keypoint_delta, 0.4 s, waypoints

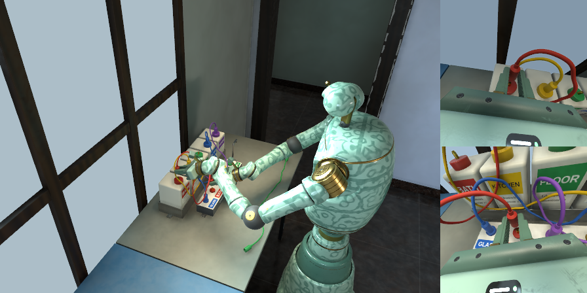R -19 1234 1423, -89 44 12, 13 0 99, 19. L -173 1094 1341, -80 43 41, 45 -1 89, 19. Base. Camera 1346, 1 58 81, 100 -1 0

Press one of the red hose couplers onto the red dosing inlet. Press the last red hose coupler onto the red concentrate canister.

R502511502505505518500505480 L500514500493503482510503515 B500500500
